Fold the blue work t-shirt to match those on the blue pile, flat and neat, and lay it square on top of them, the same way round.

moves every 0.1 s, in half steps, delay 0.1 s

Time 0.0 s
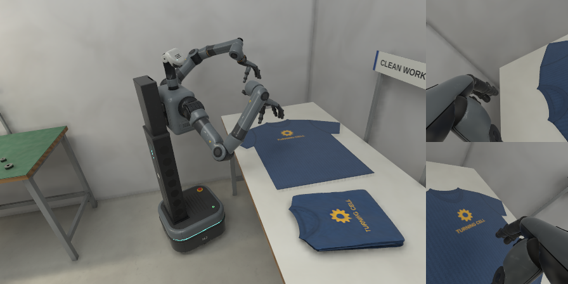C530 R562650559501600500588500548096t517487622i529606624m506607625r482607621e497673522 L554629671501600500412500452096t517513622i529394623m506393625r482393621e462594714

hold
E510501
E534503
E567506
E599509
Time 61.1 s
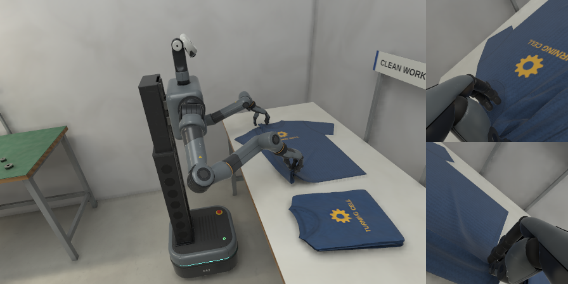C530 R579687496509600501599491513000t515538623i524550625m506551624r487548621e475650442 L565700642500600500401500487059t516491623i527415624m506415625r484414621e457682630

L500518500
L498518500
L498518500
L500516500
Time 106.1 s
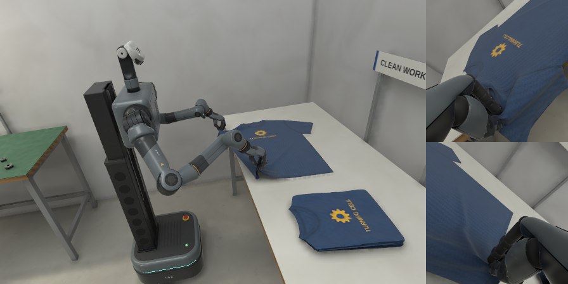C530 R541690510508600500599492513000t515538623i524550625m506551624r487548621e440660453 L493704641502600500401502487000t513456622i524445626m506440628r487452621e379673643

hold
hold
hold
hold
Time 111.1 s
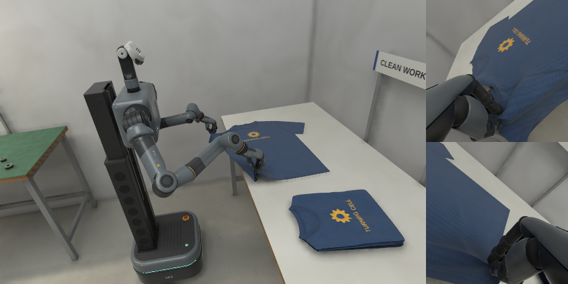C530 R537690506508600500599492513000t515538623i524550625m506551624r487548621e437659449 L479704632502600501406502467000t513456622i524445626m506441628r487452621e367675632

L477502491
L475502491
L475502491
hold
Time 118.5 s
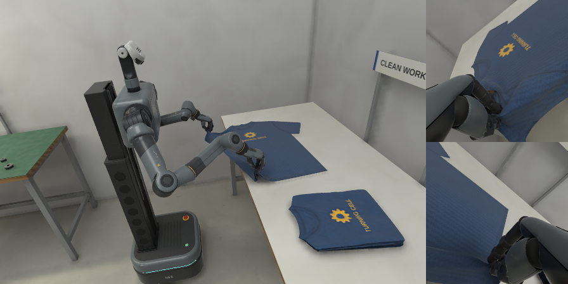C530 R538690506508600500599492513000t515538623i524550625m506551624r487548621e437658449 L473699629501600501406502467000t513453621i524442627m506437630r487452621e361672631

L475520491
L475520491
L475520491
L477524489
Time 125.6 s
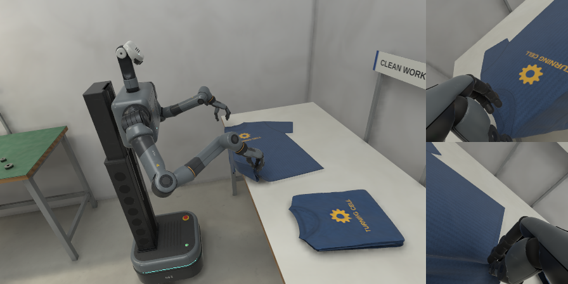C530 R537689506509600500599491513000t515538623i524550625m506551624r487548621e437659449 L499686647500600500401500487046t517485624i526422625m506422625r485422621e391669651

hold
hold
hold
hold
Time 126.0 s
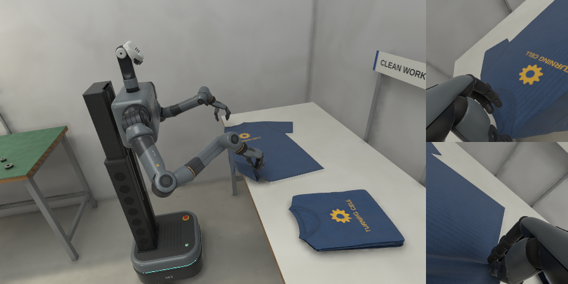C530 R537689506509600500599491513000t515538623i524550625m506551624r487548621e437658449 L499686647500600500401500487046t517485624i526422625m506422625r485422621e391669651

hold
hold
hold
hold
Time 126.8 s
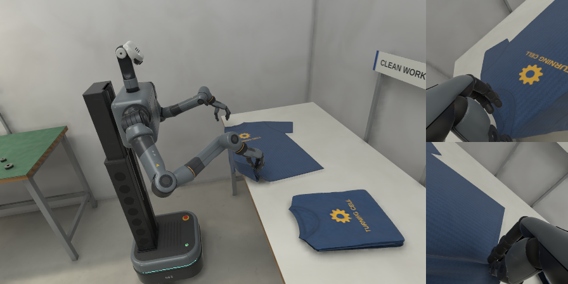C530 R537689506509600500599491513000t515538623i524550625m506551624r487548621e437658449 L499686647500600500401500487046t517485624i526422625m506422625r485422621e391669651

R475510489
R475512489
R477518489
R479524489
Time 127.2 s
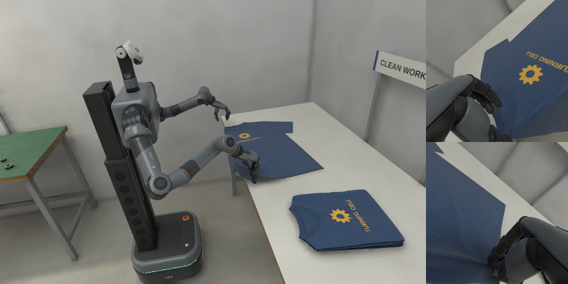C530 R531692504509600500599491513000t515538623i524550625m506551624r487548621e432659447 L499686647500600500401500487046t517485624i526422625m506422625r485422621e391669651

R483526492502500500500
R485528492
R489530495
R492530497
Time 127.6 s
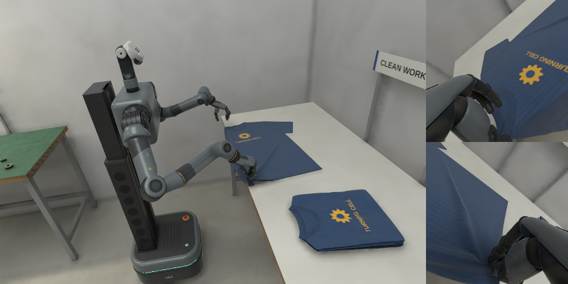C530 R528698502509600501599491513000t515538623i524550625m506551624r487548621e426660446 L499686647500600500401500487046t517485624i526422625m506422625r485422621e391669651

R494526497
R496522498
R498514500
hold
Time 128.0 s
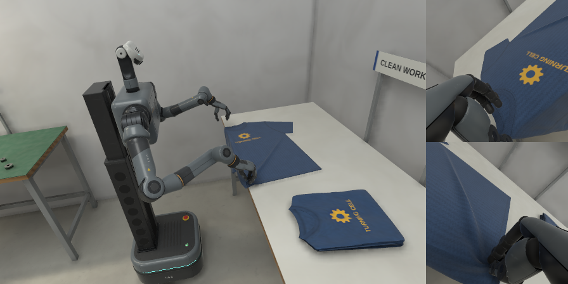C530 R527703501509600501599491513000t515538623i524550625m506551624r487548621e424661446 L499686647500600500401500487046t517485624i526422625m506422625r485422621e391669651

hold
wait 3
R504502500
R506502501
hold
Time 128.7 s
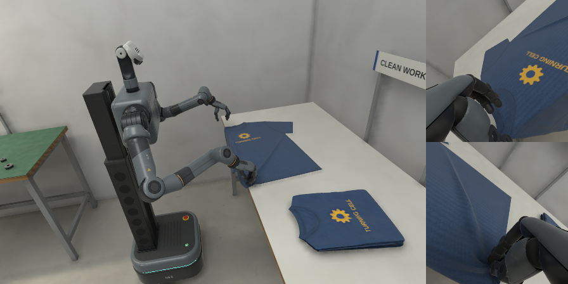C530 R527704502509600501599491513000t515538623i524550625m506551624r487548621e424662447 L499686647500600500401500487046t517485624i526422625m506422625r485422621e391669651

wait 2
Rt506531484i499482491m500492495r500502501
Rt503512494i500498498m500505499r499513502
R500502500t502488500i502519501m500515500r498523502
Rt502477501i502524501m500525501r498524500
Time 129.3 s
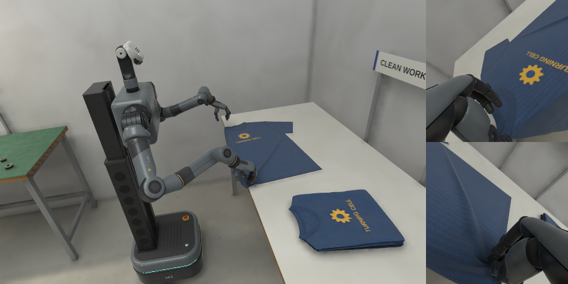C530 R527704502509600501599491513000t515539622i524552625m506554624r487555622e424662447 L499686647500600500401500487046t517485624i526422625m506422625r485422621e391669651

Rt501473502i502522500m500522501
Rt500485501i501514499m500513500r499509499
Rm500504500r500505499
Ri500502500
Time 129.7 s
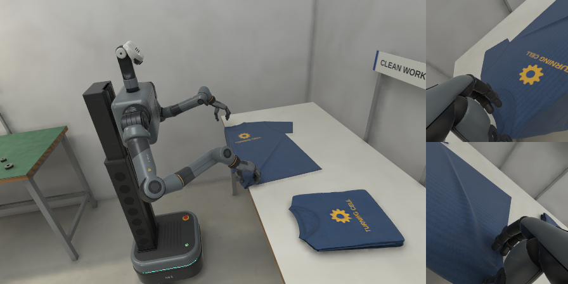C530 R527704502509600501599491513046t517515624i526577625m506578625r485576622e424662447 L499686647500600500401500487046t517485624i526422625m506422625r485422621e391669651

Rt500501500
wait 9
R500496502
R501488504500500502500
R505480509500498504500
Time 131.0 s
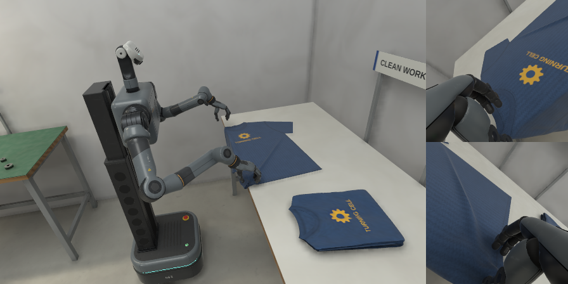C530 R527704502509600501599491513046t517516624i526578625m506578625r485578621e424662447 L499686647500600500401500487046t517485624i526422625m506422625r485422621e391669651

R506474513
R506472515498496504500
R506468515498496504500
R506468515500496504500
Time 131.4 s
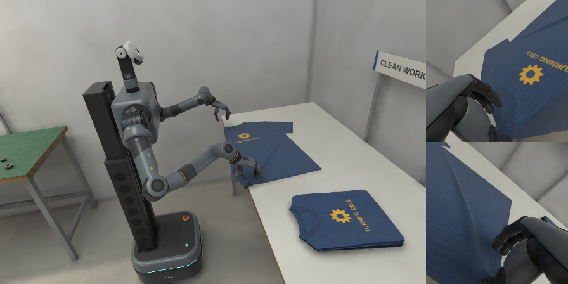C530 R528699504506600500599494515046t517516624i526578625m506578625r485578621e428660447 L499686647500600500401500487046t517485624i526422625m506422625r485422621e391669651

R506466517499496506500
R506466517499496506500
R506470515500496504500
R506474513500498504500
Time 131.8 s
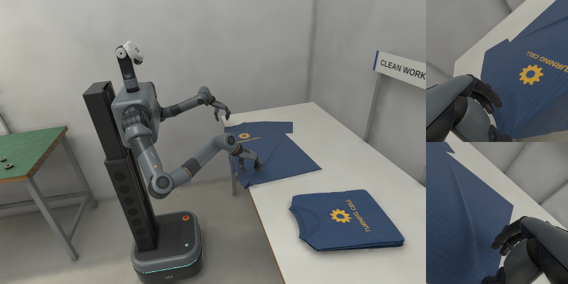C530 R530691508502600500598498518046t517516624i526578625m506578625r485578621e434659448 L499686647500600500401500487046t517485624i526422625m506422625r485422621e391669651

R505476511500498502500
R503484506500498502500
R501492504
hold
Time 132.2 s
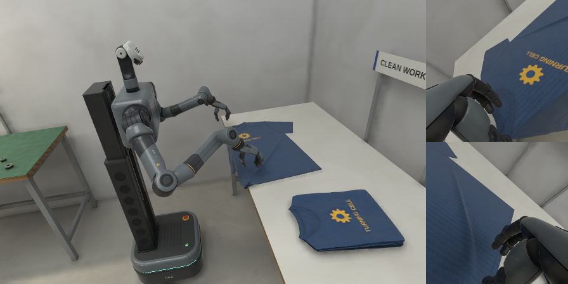C530 R531686510500600500598500519046t517516624i526578625m506578625r485578621e438657449 L499686647500600500401500487046t517485624i526422625m506422625r485422621e391669651

hold
hold
B506500500
B517500500
B530500500
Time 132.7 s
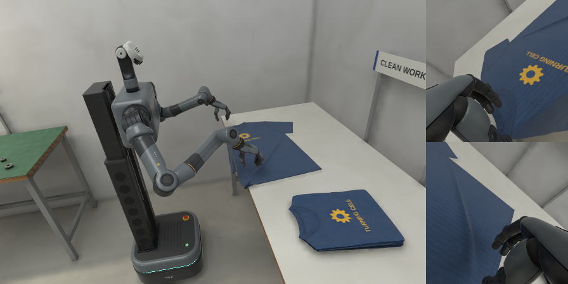C530 R531686511500600500598500519046t517516624i526578625m506578625r485578621e439657449 L500686647500600500401500487046t517485624i526422625m506422625r485422621e392669651

B542500500
B552500500
B557500501
B560500501
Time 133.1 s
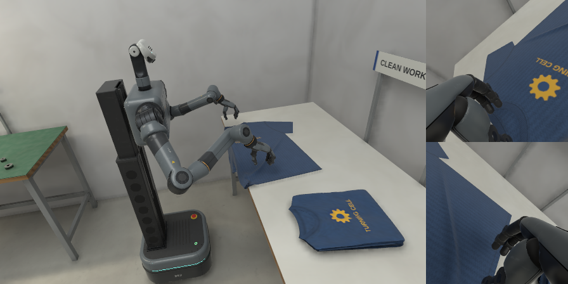C530 R549686513500600500598500519046t517516624i526578625m506578625r485578621e456657451 L517686649500600500401500487046t517485624i526422625m506422625r485422621e409669653

B561500501
B559500500
B553500500
B545500500
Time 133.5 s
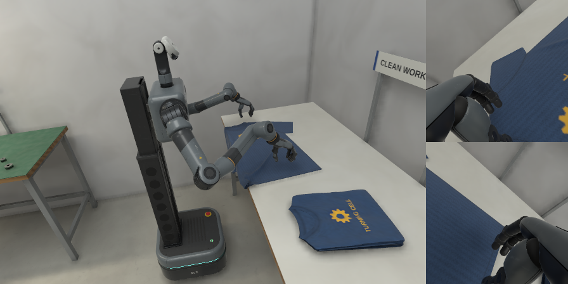C530 R575686516500600500598500520046t517516624i526578625m506578625r485578621e483657455 L543686653500600500401500487046t517485624i526422625m506422625r485422621e435669656

B534500500
B522500500
hold
hold
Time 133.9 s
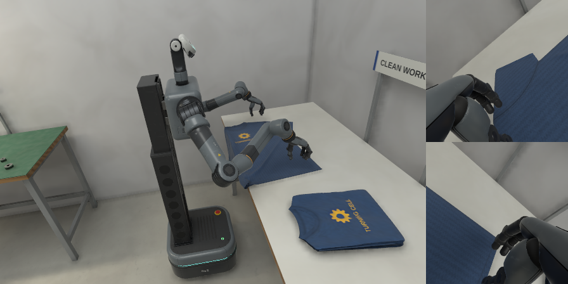C530 R591687518500600500598500520046t517516624i526578625m506578625r485578621e498657457 L560687655500600500401500487046t517485624i526422625m506422625r485422621e450669658

hold
hold
hold
hold
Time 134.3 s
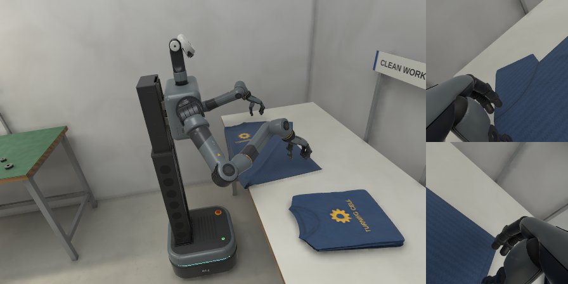C530 R590686518500600500598500520046t517516624i526578625m506578625r485578621e499657457 L559686655500600500401500487046t517485624i526422625m506422625r485422621e450669658

hold
hold
hold
hold
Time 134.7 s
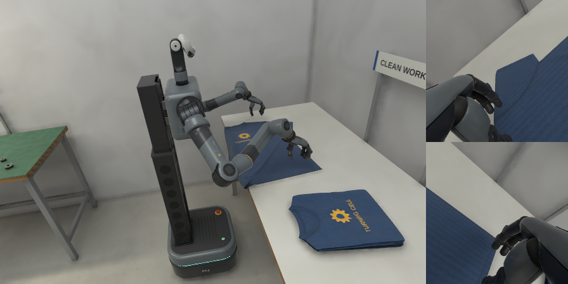C530 R591686518500600500598500520046t517516624i526578625m506578625r485578621e499657457 L559686655500600500401500487046t517485624i526422625m506422625r485422621e451669658

R504508500 L499508506500498500500
R506516503500498500500 L498516514500496500500
R506522503 L498522520500494500500
R507524505 L497524524500492500500
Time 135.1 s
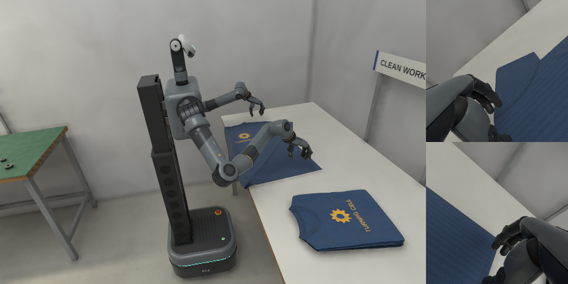C530 R591688518500600500598500520046t517516624i526578625m506578625r485578621e499658457 L559688656500600500401500485046t517485624i526422625m506422625r485422621e450669658

R508528503500498500500 L495528526500492500500
R510528503500496498500 L497530526500492498500
R510528503 L497528526502492498500
R507526505502498500500 L497524522502492500500
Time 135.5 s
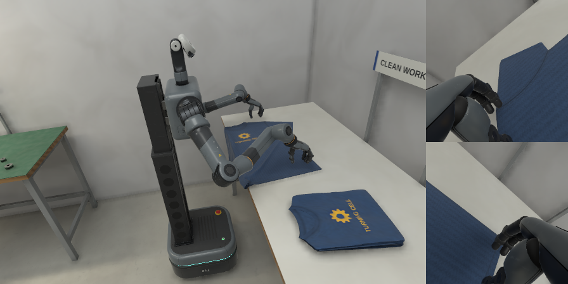C530 R593694519500600500598500522046t517516624i526578625m506578625r485578621e499659458 L558694662500600500402500479046t517485624i526422625m506422625r485422621e447670657

R506522503502498500500 L496524520500494500500
R506516503 L498518516500496498500
R504510500 L499510510
L500502502500498500500
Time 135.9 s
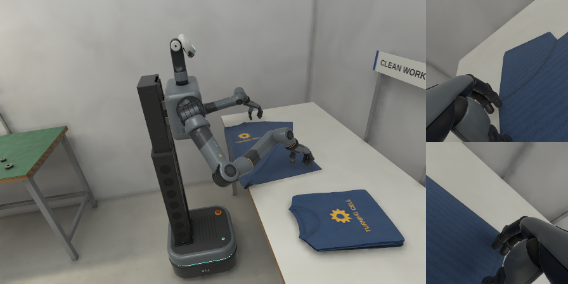C530 R595699520500600500597500523046t517516624i526578625m506578625r485578621e499660460 L558699666501600500403501475046t517485624i526422625m506422625r485422621e446671655

hold
hold
hold
hold
R498506500 L500506498
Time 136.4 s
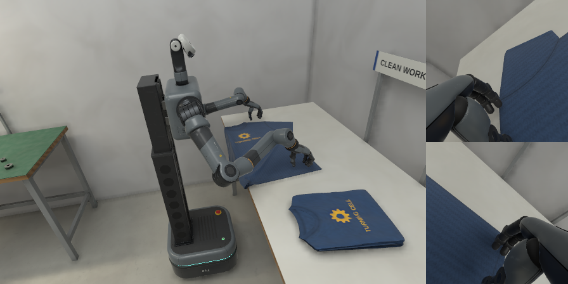C530 R595699520501600501597499523046t517516624i526578625m506578625r485578621e499660460 L558699666501600500403501474046t517485624i526422625m506422625r485422621e446671655

R498514498 L501514494
R499520496 L499520492
R499522496 L499524492
R498520498 L499522492
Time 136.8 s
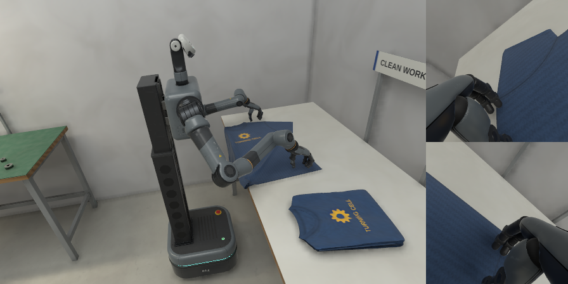C530 R595702519500600501597499523046t517516624i526578625m506578625r485578621e498661460 L558702665501600500403501474046t517485624i526422625m506422625r485422621e445671654

R498516498 L499518492
R500510498 L500510496
hold
hold
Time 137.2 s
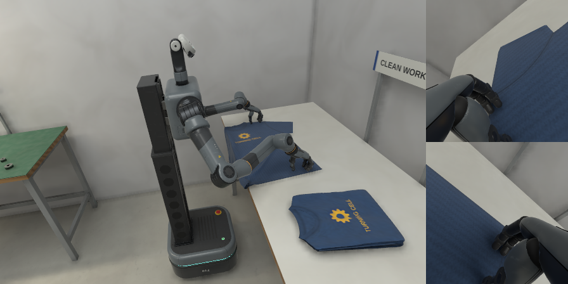C530 R595706519500600501597499523046t517516624i526578625m506578625r485578621e497662461 L558706664501600500403501474046t517485624i526422625m506422625r485422621e445672653

hold
R500506500 L498506500
R498512500 L498512500
L500510500
L500504500
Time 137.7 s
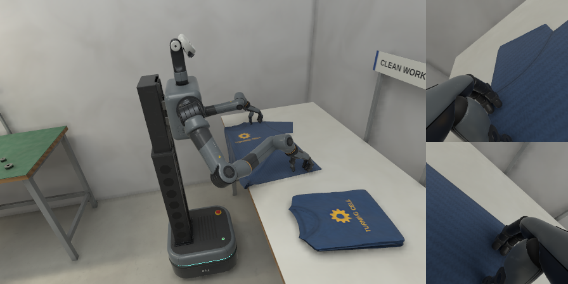C530 R595707519501600501597499523046t517516624i526578625m506578625r485578621e497662461 L558707664501600500403501474046t517485624i526422625m506422625r485422621e445672653

hold
hold
R498502500t500505500i500495500m500495500r500495500 L498504500t500495500i500505500m500506500r500505500
R496504500 L496504500
R496504498t500505500i499494500m500495500r500495500 L494504499t500495500i500505500m500506500r500505500
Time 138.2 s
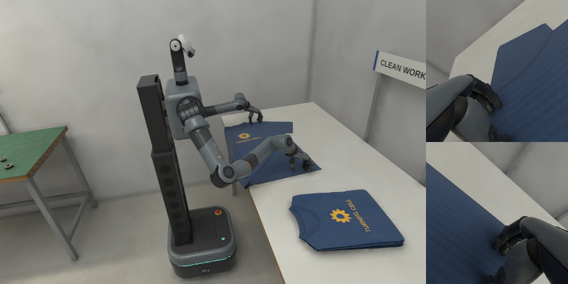C530 R594707519501600501597499523041t517518624i526575625m506576625r485576621e497662461 L557707664501600500403501474042t517483624i526425625m506425625r485424621e445672652

R494502497t500505500i499494500m500495500r500495500 L494504499t500495500i500505500m500506500r500505500
Rt500505500i499494500m500495500r500495500 L496504500t500495500i500505500m500506500r500505500
R496504498t500505500i499494500m500495500r500495500 L496504500t500495500i500505500m500506500r500505500
R494504497t500505500i499494500m500495500r500495500 L494504499t500494500i500505500m500506500r500505500
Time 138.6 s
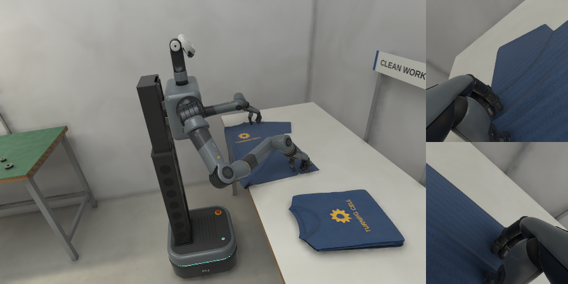C530 R593707518501600501597499523030t517523624i525568625m506570625r485569621e496662460 L556707664501600500403501474031t517479624i526431625m506432625r485431621e444672652

R494504497t500505500i499494500m500495500r500495500 L494504499t500494500i500505500m500506500r500505500
R496504500t500505500i499493500m500495500r500495500 L494504499t500494500i500505500m500506500r500505500
R496504500t500505500i499493500m500495500r500495500 L496504500t500494500i500505500m500506500r500505500
R496504498t500506500i499493500m500495500r500495500 L496504500t500493500i500505500m500506500r500505500
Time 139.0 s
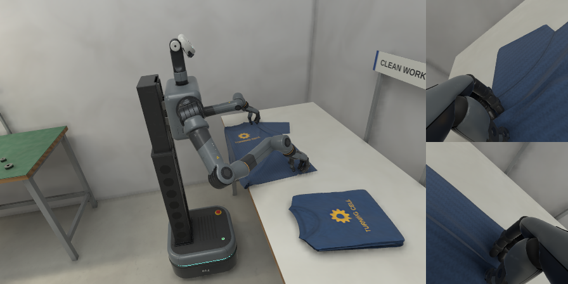C530 R592707518501600501597499523018t517528624i525561625m506563625r486563621e495662460 L555707663501600500403501474018t517473624i525437625m506439625r486437621e442672652

R494504497t500506500i499492499m500495500r500495500 L494504499t500493499i499505500m500506499r500505500
R494504499t500506500i499492499m500495500r500495500 L494504499t500493499i499505500m500506499r500505500
R494502499t500507500i499492499m500495500r500495500 L494502499t500493500i499506500m500506500r500505500
R496502498t500507500i499493499m500495500r500495500 L496502500t500495500i499506500m500505500r500505500
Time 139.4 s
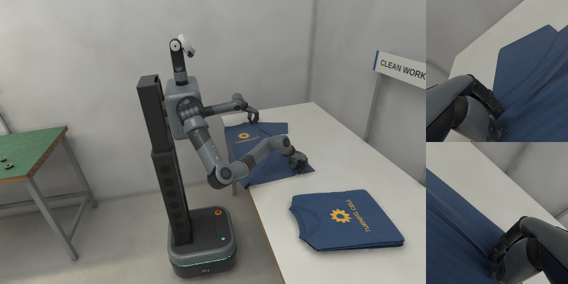C530 R591707518501600501597499523005t517534624i524553625m506557625r487557621e494662459 L554707663501600500403501474005t517466624i524443625m506446625r487443621e441672652

R496502498t500508499m500494500r500495500 L496502500t500494500i499507500m500506500r500505500
Rt500507499i500497499m500494500r500495500 L496502500t500492499i499507499r500506500
R498502500t500505498m500493499r500495500 L498502500t501492498i500505498m500503498r501506500
Rt501511497i500494498m500497498r500496500 Lt502483495i499510497m500507497
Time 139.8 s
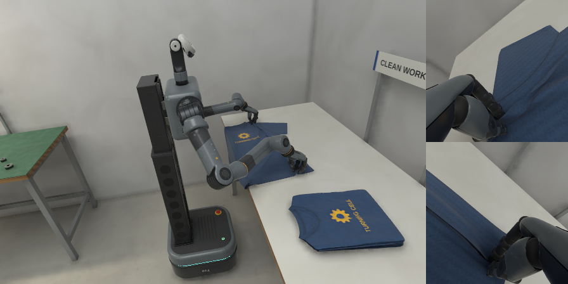C530 R590707517501600501597499523001t516535625i524551625m506553626r487551621e493662459 L553707663501600500403501474001t516465625i524447626m506448626r487449621e440672652

R500502500t502519495i499490497m500495497 L500502500t503476491i499513495m500509495
Rt503526491i499487494m500494496 Lt503474491i499513495m500510496
Rt503526490i499486494
Lt503475491
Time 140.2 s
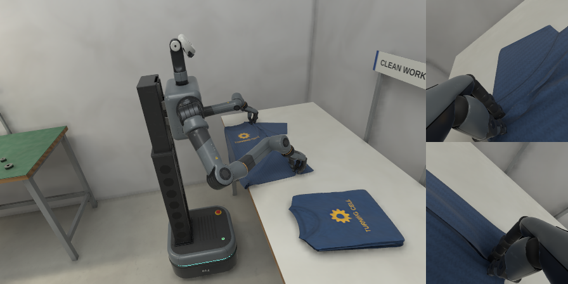C530 R590706517501600500597499523000t517537625i524552625m506554626r487548621e493662459 L553707663501600500403501474000t516464625i524448625m506448626r487452621e440672652

Lm500510495
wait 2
R500498500500498500500 L498496500500502500500
R500492500500496500500 L498490500
R498488500 L498486500
R498484500500500498500 L498484500500500498500
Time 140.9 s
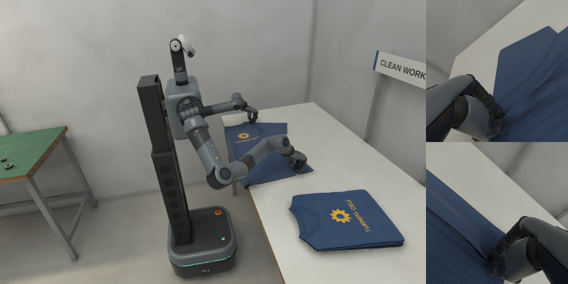C530 R590706517500600500597499524000t517537625i524552625m506554626r487548621e493662458 L553706663501600500403501475000t516464625i524448625m506448627r487452621e440672652

R496482500500500498500t503524491 L498482502
R496480500 L498480502
R498482498500500498500 L498480500
R498482500 L498482500500500498500
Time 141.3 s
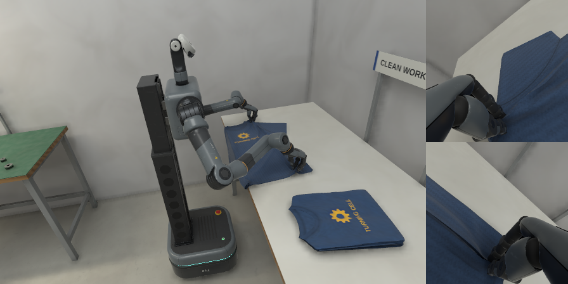C530 R589702517502600501597498525000t517537625i524552625m506554626r487548621e493661457 L552702663502600500403502475000t516464625i524448625m506448627r487452621e440671653

R496484500 L498482500
R498484500 L496484500
R498486500500500498500 L498486500500500498500
R498488500 L498488500
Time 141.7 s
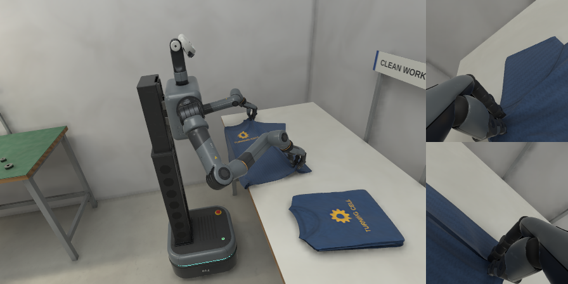C530 R589698517502600501597498525000t517537625i524552625m506554626r487548621e493660456 L552698663503600501403503475000t516464625i524448625m506448627r487452621e439671653

R498494498
hold
hold
hold
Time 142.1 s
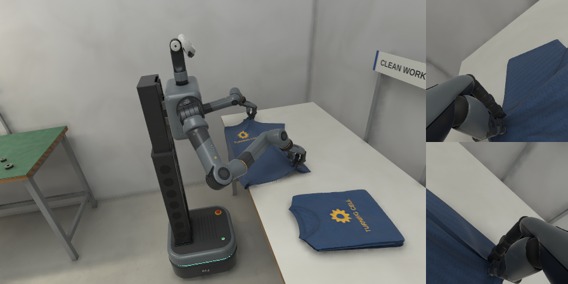C530 R589697517503600501597497525000t517537625i524552625m506554626r487548621e492660456 L551697663503600501403503475000t516464625i524448625m506448627r487452621e439671653

hold
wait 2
R494488497 L498488498502502498500
R491478493500502498500 L495478495
R487470490 L493470495500502498500
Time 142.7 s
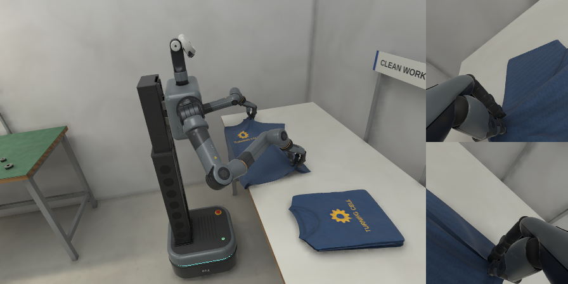C530 R588696517503600501597497525000t517537625i524552625m506554626r487548621e492660455 L551696662504600501403504475000t516464625i524448625m506448627r487452621e439671654

R483466488500502498500 L491466493
R483464488500502498500e487482478 L491464493500502498500
R481462488502502496500e487482478 L493462493500502496500
R482456486e484484480 L493458491500502496500
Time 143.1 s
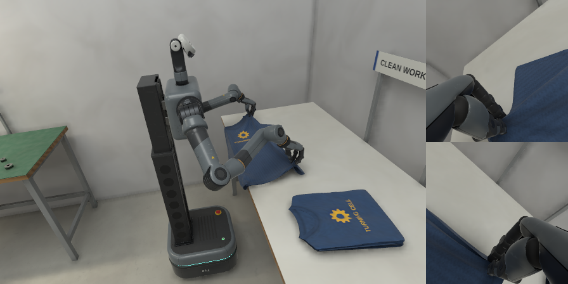C530 R585689515505600501597495523000t517537625i524552625m506554626r487548621e489657452 L550689661505600501403506477000t516464625i524448625m506448627r487453621e438670655

R480456483500502498500 L493454489500502496500
R482452482500502496500 L495452489
R484452482500502496500 L497452490500504498500
R484452482500504498500 L499450488500504496500
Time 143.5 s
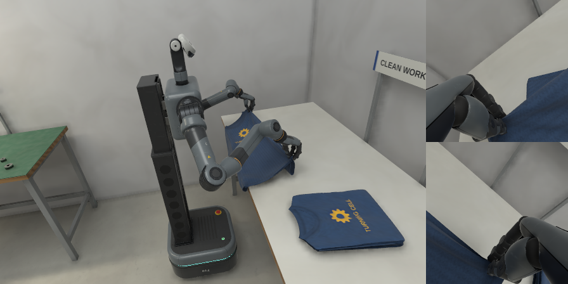C530 R581679511508600502597491522000t517537625i524552625m506554626r487548621e486654448 L548679659508600502403508478000t516464625i524448625m506448627r487453621e438669656

R484452482500504498500 L499450488502504496500
R486450480500504496500 L501450488500504496500
R486448480 L502448486500502496500
R486450480500502498500 L502448484500502498500
